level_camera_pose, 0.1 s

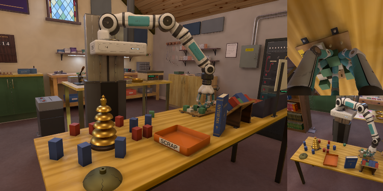R 426 292 1161, 0 100 1, -57 1 -82, 30, tips 0 -22 145, 20 -1 144, 15 14 144, -15 22 146, -27 -8 146. Camera 1055, 0 19 98, 100 -2 0
R607573540500600501443501418030t500500500i500500500m500500500r500500500l500500500

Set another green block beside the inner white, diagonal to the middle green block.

R607570540500600501443501418044t500494500i509493501m503510501r497503500l495498500
